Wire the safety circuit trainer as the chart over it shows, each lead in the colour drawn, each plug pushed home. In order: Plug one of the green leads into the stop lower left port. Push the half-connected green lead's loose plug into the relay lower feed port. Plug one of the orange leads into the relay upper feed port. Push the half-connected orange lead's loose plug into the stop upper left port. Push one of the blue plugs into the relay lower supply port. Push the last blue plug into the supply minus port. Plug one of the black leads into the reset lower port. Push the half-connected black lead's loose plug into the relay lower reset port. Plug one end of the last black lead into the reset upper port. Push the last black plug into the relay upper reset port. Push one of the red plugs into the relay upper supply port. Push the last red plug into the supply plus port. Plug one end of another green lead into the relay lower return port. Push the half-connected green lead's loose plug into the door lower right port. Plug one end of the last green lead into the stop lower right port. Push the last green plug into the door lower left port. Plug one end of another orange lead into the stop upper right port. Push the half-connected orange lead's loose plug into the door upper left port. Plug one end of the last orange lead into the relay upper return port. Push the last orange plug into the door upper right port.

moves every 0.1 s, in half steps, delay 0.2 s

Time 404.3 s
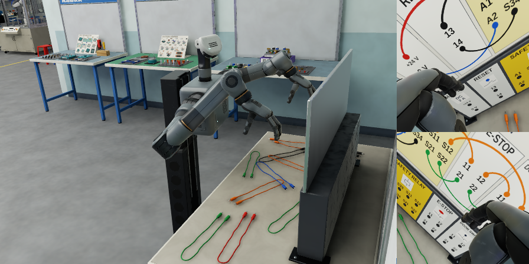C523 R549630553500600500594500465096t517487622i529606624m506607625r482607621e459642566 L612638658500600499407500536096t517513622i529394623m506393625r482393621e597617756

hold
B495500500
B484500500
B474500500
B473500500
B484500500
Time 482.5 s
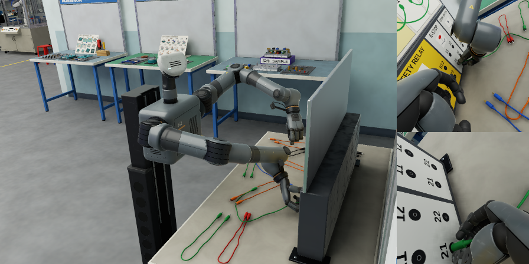C523 R595713557588527460454570446025t517528623i525569625m506568625r487542564e507643546 L597680636500600500495500600014t518475608i526432609m506456575r487460567e542616727

R450494530r500499501
R442480530i500499500
R437462520t500501500 L500500500
R434450491503502498500
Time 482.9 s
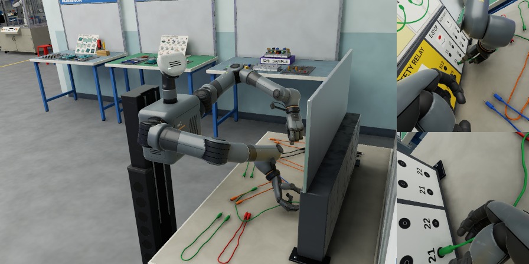C523 R588712561588526460454570446038t517520624i526574625m506574625r487540566e506642544 L596680636500600500495500600014t518475608i526432609m506456575r487460567e542616727

R432446460506504495500
R432446434506506495500
R431450422508506497500
R432450418506506495500
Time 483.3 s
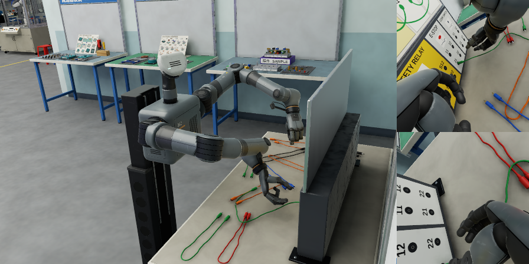C523 R572701558588526460455573448036t517520624i526573625m506573625r487540567e500634534 L596680636500600500495500600014t518475608i526432609m506456575r487460567e541616727

R432448418506506495500
R432448418506506495500
R434450420508504494500
R434450420509504495500
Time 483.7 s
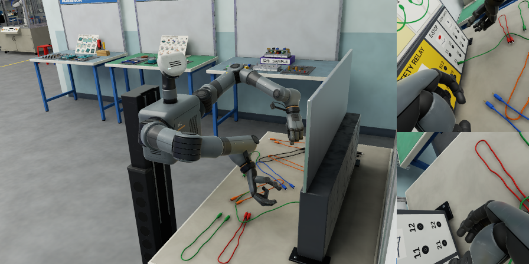C523 R559692543587525458456576453036t517521624i526573625m506573625r487540567e481624519 L597680636500600500495500600014t518475608i526432609m506456575r487460567e541616727

R436452423508506497500e379464476
R447460437505504496500e397470490
R462472456503502498500
R481486479
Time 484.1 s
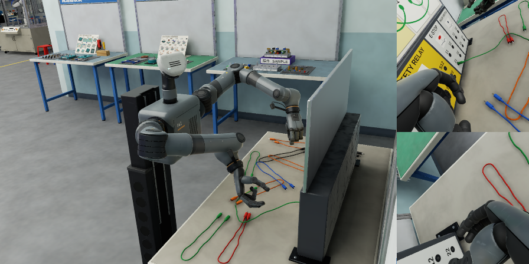C523 R544681526587525457457581460036t517521624i526573625m506573625r487540567e455616510 L596680636500600500495500600014t518475608i526432609m506456575r487460567e541616727

R495496494
hold
hold
hold
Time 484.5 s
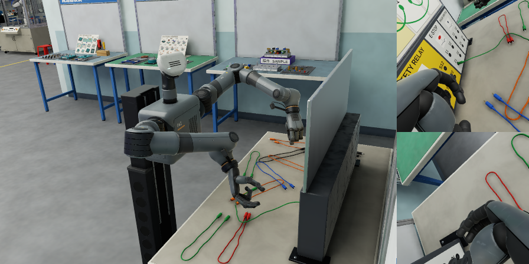C523 R539678521587524457458582461036t517521624i526573625m506573625r487540567e444614510 L596680636500600500495500600014t518475608i526432609m506456575r487460567e541616727

hold
R498500497
R498500494
hold
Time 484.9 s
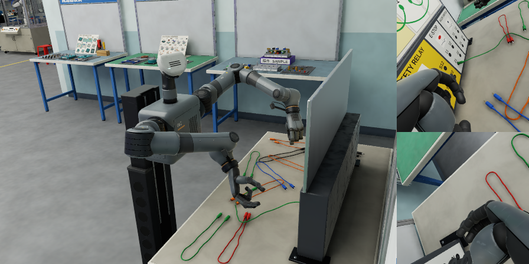C523 R539678521587524457458582461036t517521624i526573625m506573625r487540567e445614510 L596680636500600500495500600014t518475608i526432609m506456575r487460567e541616727

hold
hold
B500500505
B500500518
R501500502 B500500536
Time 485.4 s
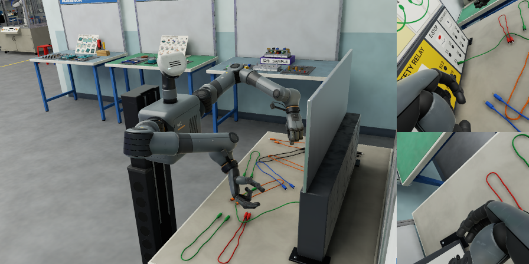C523 R539678520587524457458582461036t517521624i526573625m506573625r487540567e444614510 L596680636500600500495500600014t518475608i526432609m506456575r487460567e541616727

L501500504 B500500553
R502498506 B500500563
R502498506 B500500566
B500500561
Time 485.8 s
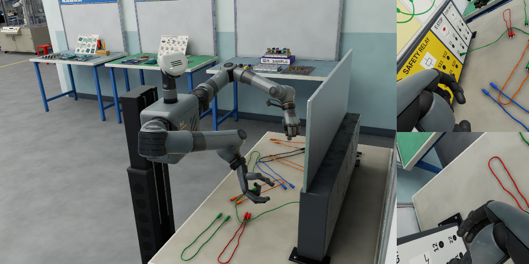C523 R552678531591524467462582457036t517521624i526573625m506573625r487540567e455614510 L596680653500600500483500599014t518475608i526432609m506456575r487460567e533616735

B500500552
B500500537
R498500497 B500500518
hold
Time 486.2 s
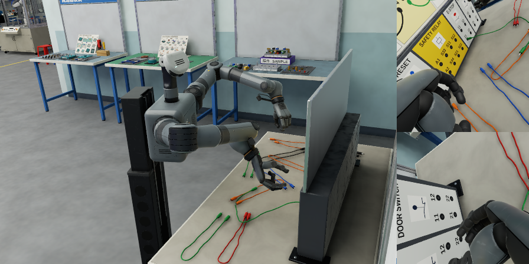C523 R569678551595524483470582451036t517521624i526573625m506573625r487540567e479614513 L591680678500600499467500594014t518475608i526432609m506456575r487460567e514616749

R498500494 L501500494
hold
hold
hold
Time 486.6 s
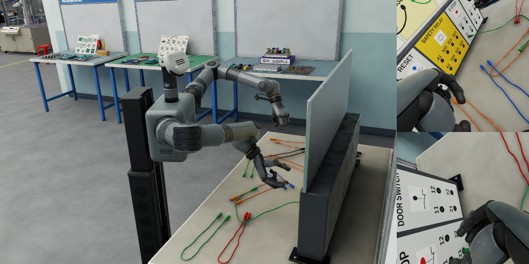C523 R570678552596524485471582450036t517521624i526573625m506573625r487540567e483614514 L590680680500600500465500594014t518475608i526432609m506456575r487460567e510616751

R500500503
hold
hold
R498500501 L489504480500494500500
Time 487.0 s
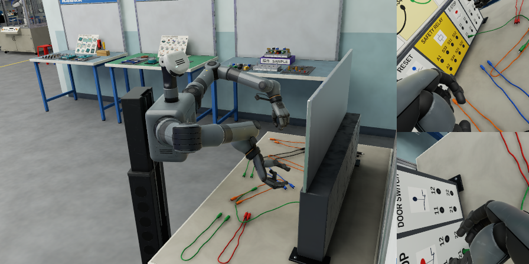C523 R570678553596524485471582450036t517521624i526573625m506573625r487540567e482614514 L590680680500600500465500594014t518475608i526432609m506456575r487460567e511616750

R499500506 L478508459500488500500
L463516435502482499500
L454522416502478499500
R500502500 L449530407500476500500
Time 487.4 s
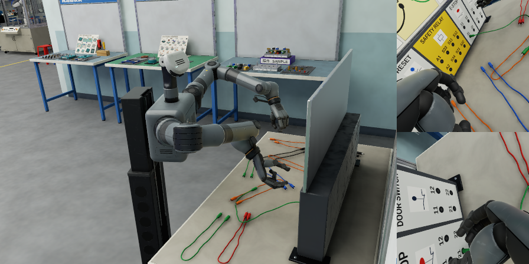C523 R570678553596524485471582450036t517521624i526573625m506573625r487540567e483614514 L587681674500600500459500591014t518475608i526432609m506456575r487460567e510616751

L449536407499476498500
L449544407499476498500
L452548411500476500500
L453554415500476500500e564544467
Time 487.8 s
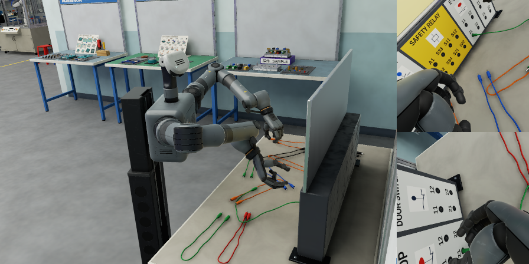C523 R570678553596524485471582450036t517521624i526573625m506573625r487540567e483614514 L578687658500600501446499584014t518475608i526432609m506456575r487460567e514619749

L454556416499476498500
L454560416499478498500
L455564418499478498500
L459566423499480498500
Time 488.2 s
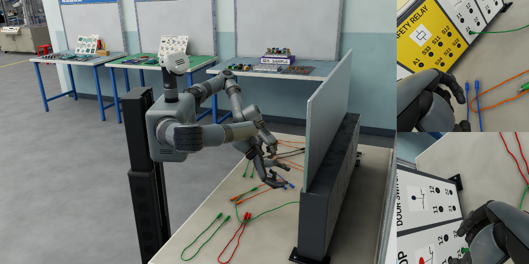C523 R570678553596524485471582450036t517521624i526573625m506573625r487540567e483614514 L566700637499600501431499572014t518475608i526432609m506456575r487460567e528628742

L461566429499480498500e550578425
L467556442499484498500
L476540457499490498500
L488520479
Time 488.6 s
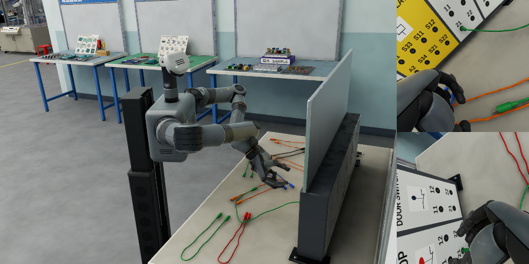C523 R570678553596524484471582450036t517521624i526573625m506573625r487540567e483614514 L558714621499600500421499561014t518475608i526432609m506456575r487460567e541645727

L496506495500498500500
hold
hold
L487526490500498500500
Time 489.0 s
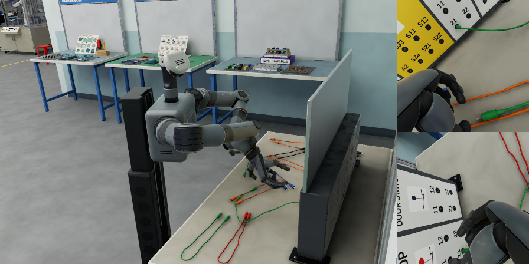C523 R570678553596524485471582450036t517521624i526573625m506573625r487540567e483614514 L555718617500600500418500558014t518475608i526432609m506456575r487460567e543652721

L475550479
L478556482502498499500
L491544492e499526486
L497524500e499510496
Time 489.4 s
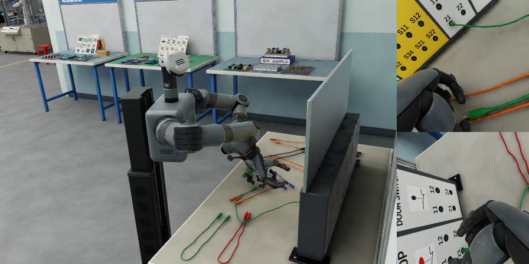C523 R570678553596524485471582450036t517521624i526573625m506573625r487540567e483614514 L553723615499600500418500557014t518475608i526432609m506456575r487460567e544657718

Le498504501
R500500500 L500508503
hold
Lt500498501i500502501
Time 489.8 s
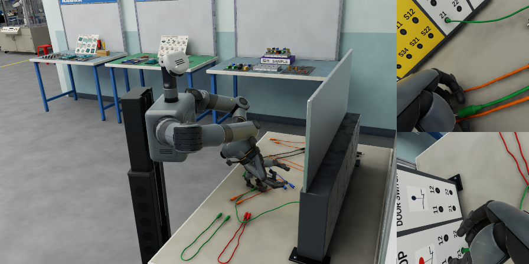C523 R570678553596524485471582450036t517521624i526573625m506573625r487540567e483614514 L552728613501600500417501557014t518474607i526432608m506456575r487460567e543660716

Lt500496501i500504501
hold
Lt500497500i500505500
Lt500498500i500505500
Lt500498500
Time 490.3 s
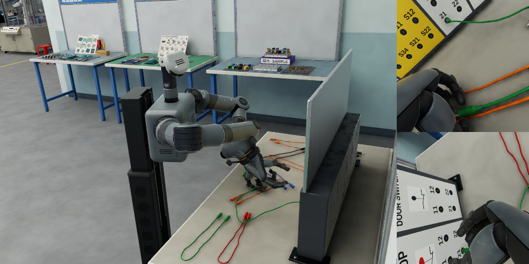C523 R570678553596524485471582450036t517521624i526573625m506573625r487540567e483614514 L552728613501600500418501557010t518473607i526435609m506456575r487460567e543660716

Lt500498500i500504500
Lt500498501i500504501
Lt500498501i500504501
Lt500497501i500504501
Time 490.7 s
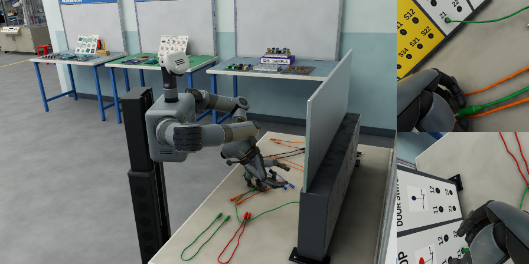C523 R570678553596524485471582450036t517521624i526573625m506573625r487540567e483614514 L552728613501600500418501557005t518470607i525439608m506456575r487460567e543660716

Lt500496500i500499500
Lt500499500i500499500
Lt500497499i500504498m500500499r500500499
Lt500495498i499508497m500500497r500500497
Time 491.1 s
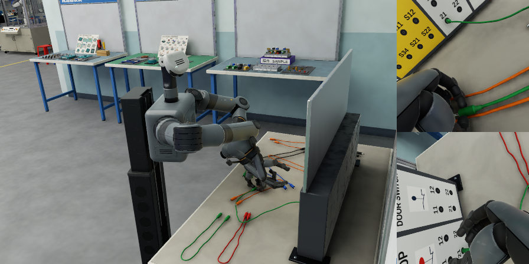C523 R569678553596524485471582450036t517521624i526573625m506573625r487540567e483614514 L552728613501600500418501557002t518468608i525442609m506456575r487460567e543660716

R502502503 L500506503t501492496i499510495
R499502521502496499500 L500498503m500500497r500500497
R496504544504494499500 L502484503m500500497r500500497
R495508571506490498500 L511460504500506500500m500500497r500500497e506466511
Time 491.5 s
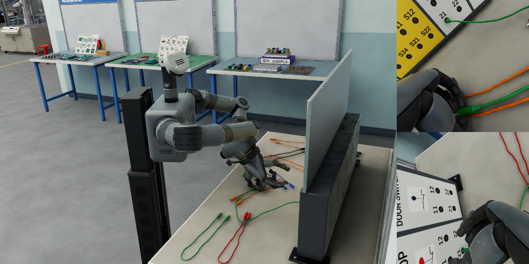C523 R570678553596524485471582450036t517521624i526573625m506573625r487540567e484614515 L552728613501600500418501557001t517467607i525444608m506456573r487460564e543660716

R492512593506486498500 L521436504500514500500i499508497m500500497r500500497e507444522
R491512604506484498500 L539420510500526500500t502492497m500500497r500500497e502424532
R492512606508484497500 L554412513498536501500m500500497
R493512603508484497500 L566412516496544501500t502491497i499508496m500500497r500499498
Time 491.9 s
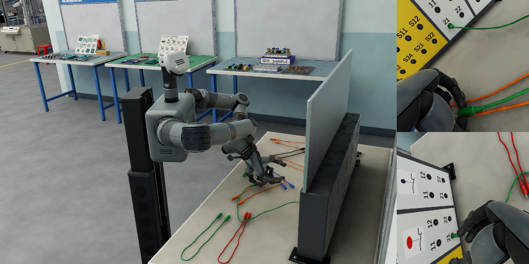C523 R569679567597523492476584451036t517521624i526573625m506573625r487540567e492615518 L554720614501600500420500560000t517467607i525444608m506456569r487460561e544654718

R491512604509484498500e567512549 L575416517494548499500
R492512596509486498500e561510551 L573432518489548499500i499509495m500500497r500499498
R491510589508486497500 L571444518482548499500
R492510580506488498500 L563462519474542500500
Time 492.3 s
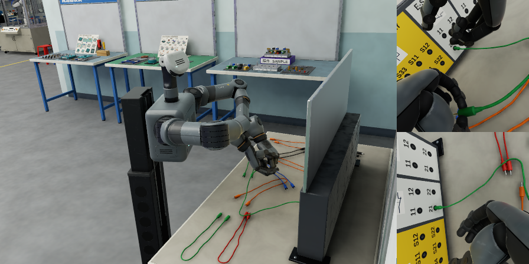C523 R567682590598521505483587454036t517521624i526573625m506573625r487540567e507618527 L567702617501600498443502582000t517467607i525445609m506456566r487459558e542635726

R494510573504488499500 L556478516472534500500e488488514
R496510569504488499500 L551490516470530501500t502491496r500499500e492534516
R507512563504490499500 L538496513471526502500e497568512
R524518555504492499500 L527500509474522503500
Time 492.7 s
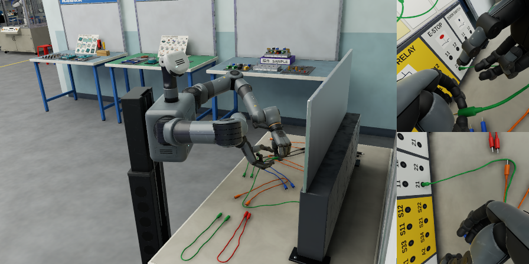C523 R566684608597519514489589456036t517521624i526573625m506573625r487540567e518621537 L581693620499598481470518594000t516467607i525445608m506456563r487458557e539627730

R534522539 L518500506481514502500
R535520521
R523514507502498499500
R510504500 L496500498500500500500
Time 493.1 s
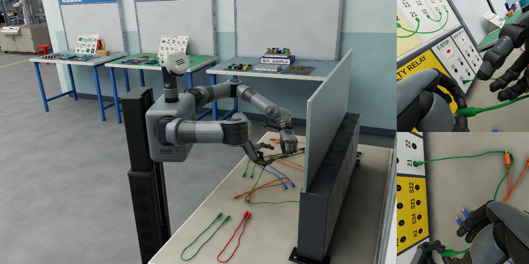C523 R569687620596518520492590458036t517521624i526573625m506573625r487540567e524625546 L587692622494593465483534593000t516467607i525445608m506456563r486457557e538639732

R502500499 L497500500
hold
hold
hold
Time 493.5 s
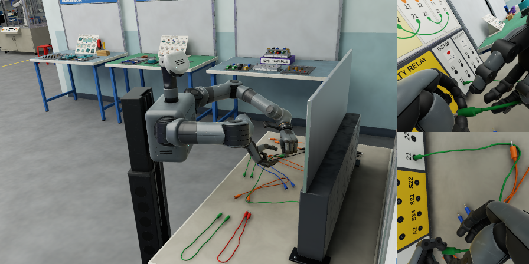C523 R574689621596518521492591459036t517521624i526573625m506573625r487540567e524627546 L587692621493593463484536592000t516467607i525445608m506456563r486457557e538640732

hold
R512504503499506498500t500503500i500496500m500496500
R527508509499510496500t500505500i499494500m500494500
R534512511498512494500
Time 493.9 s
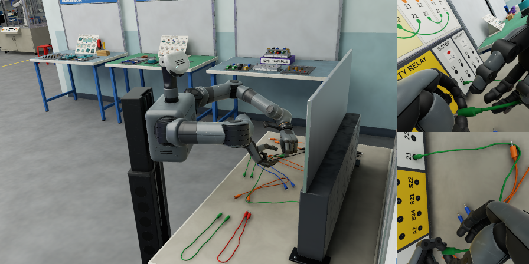C523 R574689621596518521492591459036t517521624i526573625m506573625r487540567e524627546 L588692622493593463484536592000t516467607i525445608m506456563r486457557e538640732

R533512509498510494500t500504500i500496500m500496500
R519508505500506497500m500498499
Rt500507499i500495499m500496499r500500498
R499498498t499500500i500499500m500499500r500500499
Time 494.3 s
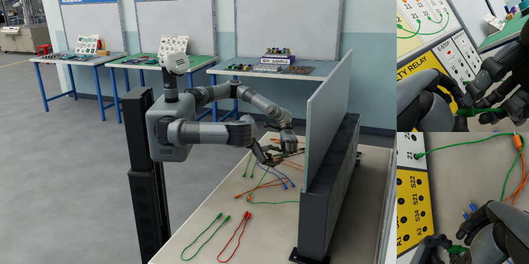C523 R580692623598514513492590458026t517525624i525567625m506568625r487540567e528630552 L588692622493593463484536592000t516467607i525445608m506456563r486457557e538640732

Rt499500500i500501500r500500501
Ri500499500m500500501r500500501
Rt500504500i500495500m500495500
hold
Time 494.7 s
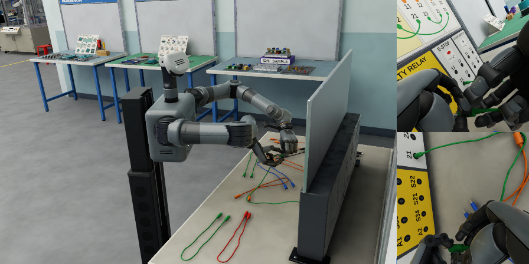C523 R581692623598514512492591458021t517528623i525565625m506565624r487540566e528630553 L587692622493593463484536592000t516467607i525445608m506456563r486457557e538640732

Rt500505500i500495500m500494500
Rt500504500i500495500m500495500
Rt500504500i500495500m500495500
Rt500504500i500499500m500494500
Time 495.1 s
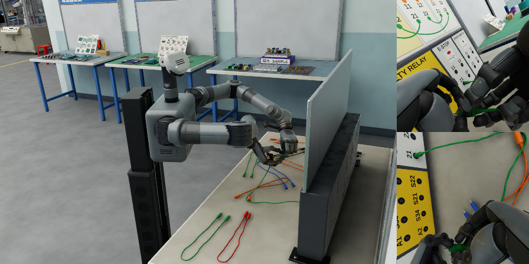C523 R581692623598514512492591458012t517532623i525560625m506561625r487540567e528630553 L588692622493593463484536592000t516467607i525445608m506456563r486457557e538640732

Rt500499500m500494499
Rt501509498i499493498m500495498r500500499
Rt502520493i499487496m500490495r500500497
Rt503524491i499485495m500489494
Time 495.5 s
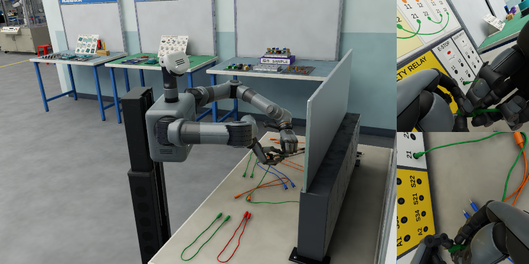C523 R581692623598514512492591458007t516534624i525558625m506556626r487540567e528630553 L588692622493593463484536592000t516467607i525445608m506456563r486457557e538640732

Rt503523491m500489494r500500497
Rt503523491r500500497
Rr500500497
Rm500489494r500500497
